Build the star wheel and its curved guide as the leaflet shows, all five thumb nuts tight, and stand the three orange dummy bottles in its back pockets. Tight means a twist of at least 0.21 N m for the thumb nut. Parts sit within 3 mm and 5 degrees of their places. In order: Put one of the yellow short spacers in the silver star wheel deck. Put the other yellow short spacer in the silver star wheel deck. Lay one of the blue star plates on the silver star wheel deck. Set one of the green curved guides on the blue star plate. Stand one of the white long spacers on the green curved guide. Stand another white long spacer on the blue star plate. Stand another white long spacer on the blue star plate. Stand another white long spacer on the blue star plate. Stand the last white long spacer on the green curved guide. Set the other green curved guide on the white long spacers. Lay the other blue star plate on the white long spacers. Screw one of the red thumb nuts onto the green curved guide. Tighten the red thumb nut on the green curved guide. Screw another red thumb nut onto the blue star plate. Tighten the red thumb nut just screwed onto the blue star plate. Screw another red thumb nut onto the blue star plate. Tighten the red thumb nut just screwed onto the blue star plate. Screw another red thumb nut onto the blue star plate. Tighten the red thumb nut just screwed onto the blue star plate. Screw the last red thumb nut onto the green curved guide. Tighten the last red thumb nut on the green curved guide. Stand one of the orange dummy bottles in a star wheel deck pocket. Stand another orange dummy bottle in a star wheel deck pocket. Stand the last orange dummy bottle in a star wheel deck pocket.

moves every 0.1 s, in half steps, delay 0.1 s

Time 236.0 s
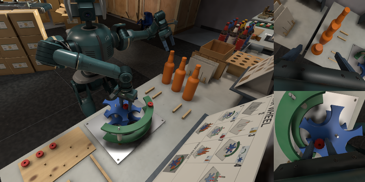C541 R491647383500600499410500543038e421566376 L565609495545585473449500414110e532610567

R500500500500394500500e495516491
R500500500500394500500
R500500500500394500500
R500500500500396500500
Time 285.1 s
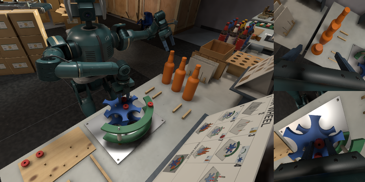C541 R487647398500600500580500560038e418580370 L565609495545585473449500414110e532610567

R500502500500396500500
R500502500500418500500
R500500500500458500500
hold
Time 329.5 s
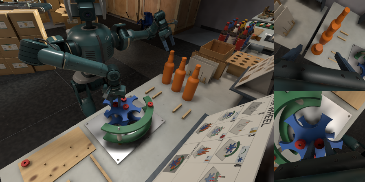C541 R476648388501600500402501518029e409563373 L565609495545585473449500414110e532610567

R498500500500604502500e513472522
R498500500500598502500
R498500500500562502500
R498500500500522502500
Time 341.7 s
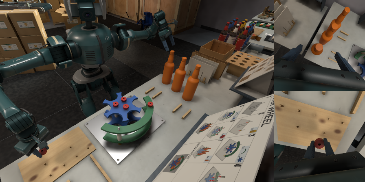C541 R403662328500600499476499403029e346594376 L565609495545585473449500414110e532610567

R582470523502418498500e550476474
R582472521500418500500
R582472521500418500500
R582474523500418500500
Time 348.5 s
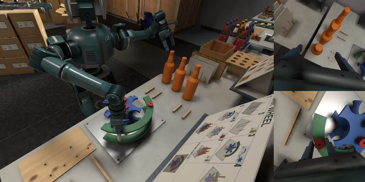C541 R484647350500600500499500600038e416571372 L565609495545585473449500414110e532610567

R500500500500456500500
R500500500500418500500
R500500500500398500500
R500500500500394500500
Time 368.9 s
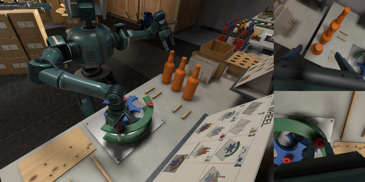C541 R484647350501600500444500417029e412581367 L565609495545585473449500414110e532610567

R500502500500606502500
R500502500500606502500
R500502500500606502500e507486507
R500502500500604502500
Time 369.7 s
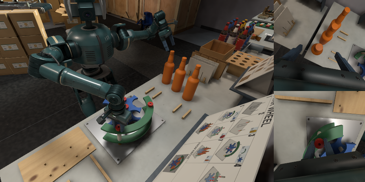C541 R484647350500600500417501556029e413576369 L565609495545585473449500414110e532610567

R500502500500606502500
R500502500500606502500
R500502500500598502500
R500502500500562500500
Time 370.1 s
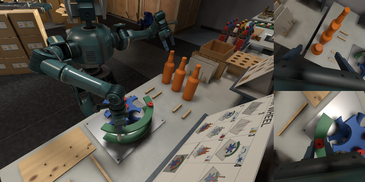C541 R484647350500600499472501596029e415573371 L565609495545585473449500414110e532610567

hold
hold
hold
R500502500502500500510
R500502500502500500509
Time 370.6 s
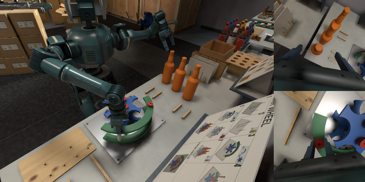C541 R484647350500600500499500600029e415572371 L565609495545585473449500414110e532610567

hold
R500498500
R500498500500476500500
R500498500500434500500
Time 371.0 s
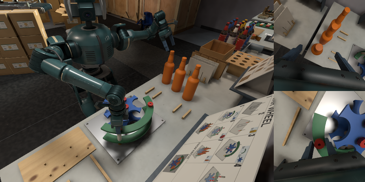C541 R484648350500600500499500600038e415572371 L565609495545585473449500414110e532610567

R500500500500406500500
R500500500500396500500
R500502500500394500500e497510496
R500500500500394500500
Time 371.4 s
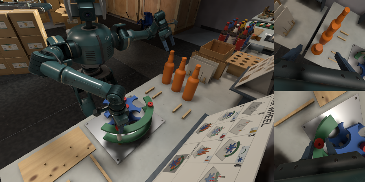C541 R484647350500600500442500581038e414575370 L565609495545585473449500414110e532610567

R500500500500394500500
R500500500500396500500
R500500500502396498500
R500500500502394500500
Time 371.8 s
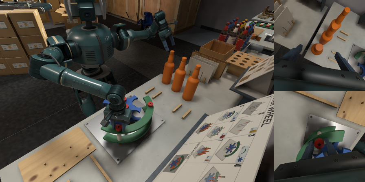C541 R484647350499600500401500517038e413577369 L565609495545585473449500414110e532610567

R500502500500394500500
R500500500500394498500e499508496
R500500500500396500500
R500500500500396500500
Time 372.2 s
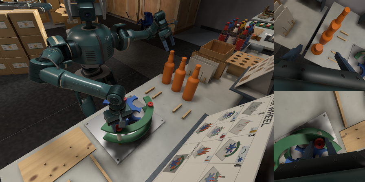C541 R484647350500600500419500442038e412580368 L565609495545585473449500414110e532610567

R500500500502394500500
R500500498502394500500
R500500500500396500500
R500500500500396498500e496504497
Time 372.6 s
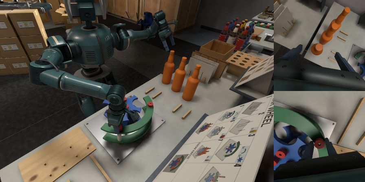C541 R484647350499600500474500403038e412583367 L565609495545585473449500414110e532610567

R500500500500394498500
R500500500500394500500
R500500500500418500500
R500500500502460500500
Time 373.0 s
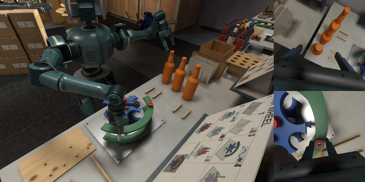C541 R484647350500600500550500413038e411584367 L565609495545585473449500414110e532610567

hold
hold
R500500500500500500462
hold
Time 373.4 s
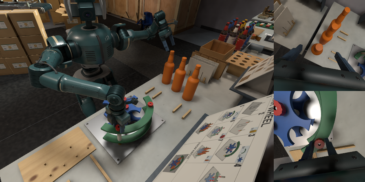C541 R484647350500600500572500430038e411585366 L565609495545585473449500414110e532610567

hold
hold
R500500500500508500500
R500500500500546500500
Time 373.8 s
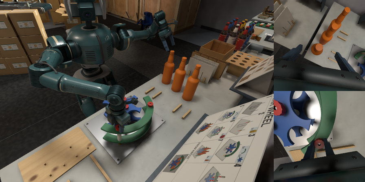C541 R484647350500600500571500430029e411585366 L565609495545585473449500414110e532610567

R500500500498586500500
R500500500498606502500e503486504
R500500500500610502500
R500500500500610502500
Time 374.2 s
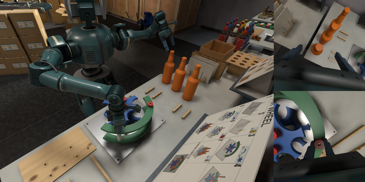C541 R484647350500600500516500401029e412583367 L565609495545585473449500414110e532610567

R500500500498610502500
R500500500498610502500
R500500500500610502500e505482507
R500500500500610502500
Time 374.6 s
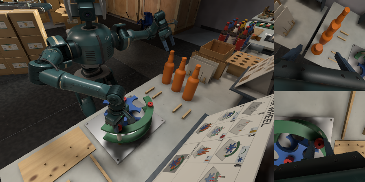C541 R484647350500600500439500421029e412582367 L565609495545585473449500414110e532610567

R500500500498610502500
R500500500498610502500
R500500500500610502500
R500500500500608502500
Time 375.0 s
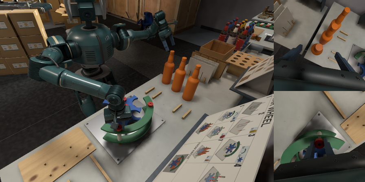C541 R484647350501600500400501490029e413578368 L565609495545585473449500414110e532610567

R500500500500610502500
R500500500500610502500
R500500500500610502500e511482509
R498500500500610502500
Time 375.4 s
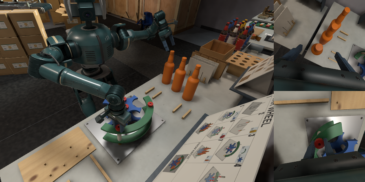C541 R484647350501600500418501557029e413576369 L565609495545585473449500414110e532610567

R498500500500602502500
R498500500500566502500
hold
hold
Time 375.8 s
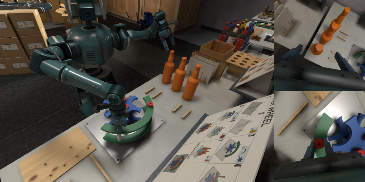C541 R484647350500600500472500596029e415573371 L565609495545585473449500414110e532610567

hold
R500500500502506500519
hold
hold
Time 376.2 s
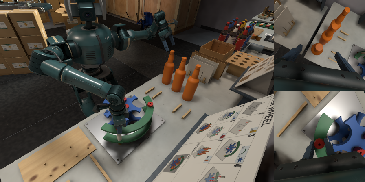C541 R484648350500600500473500596033e415573371 L565609495545585473449500414110e532610567

hold
hold
hold
R500486500
R498460500498498500500
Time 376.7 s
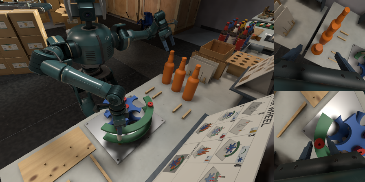C541 R484647350500600500474499597048e415573371 L565609495545585473449500414110e532610567

R480444497498486500500
R446448495500468500500
R418458491502456500500
R406468492502452500500
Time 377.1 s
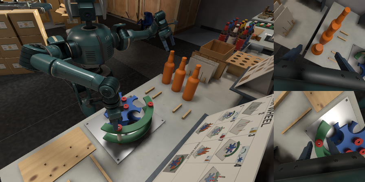C541 R477637349500600500459500591048e408568371 L565609495545585473449500414110e532610567

R404474492500452500500
R404480492500452500500
R402484491500452502500
R401486489500452502500e403524501
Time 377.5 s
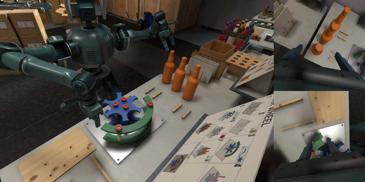C541 R456632348501600500430501571048e387567369 L565609495545585473449500414110e532610567

R401488489502452502500
R401490489502454502500
R406498492500456500500
R416506493500458500500
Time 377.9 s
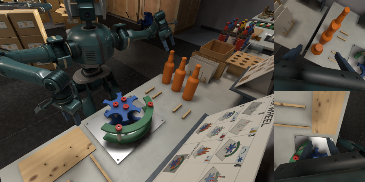C541 R437629346500600500411500546048e366572370 L565609495545585473449500414110e532610567

R440510494502468502500
R472506496
hold
R502500500500500500500
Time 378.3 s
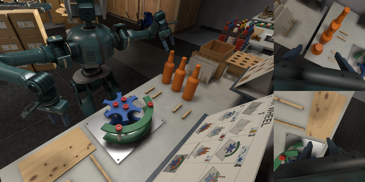C541 R424631345500600500403500525048e355578373 L565609495545585473449500414110e532610567

hold
R500500500 L504510499500500500460
L513530494500500500460
L522546489500500500460
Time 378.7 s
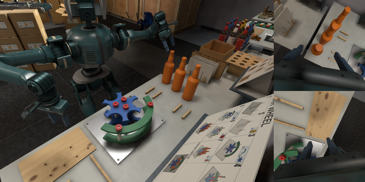C541 R424631345500600501403500525048e355578373 L565610494545585473449500414100e532611567

L526552485500500500464
L524544487
L515530492
L509516495
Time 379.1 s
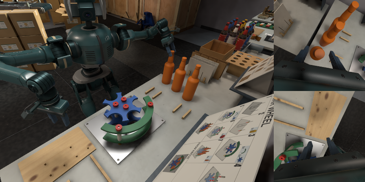C541 R424631345500600500403500525048e355578373 L570620492545585473449500414064e530612569

hold
hold
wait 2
L500500500500500500460
L500500500500500500460
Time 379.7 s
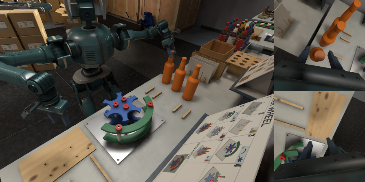C541 R424631345500600500403500525048e355578373 L571621491545585473449500414060e529612569

L500500500500500500460
L500500500500500500460
L500500500500500500462
hold
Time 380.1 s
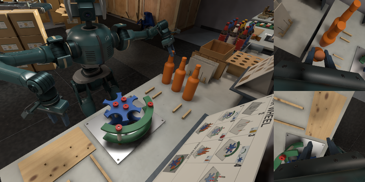C541 R424631345500600500403500525048e355578373 L571621491545585473449500414030e529612569

L500498500
L500488500
L498474498
L491458489500504498500
L483452478500508498500
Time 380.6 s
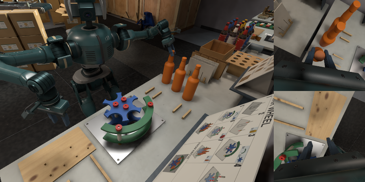C541 R424631345500600500403500525048e355578373 L571620491545586473449500414030e530611568

L471448460498512498500
L459450444498518498500
L449452429498522498500
L444456422500522498500
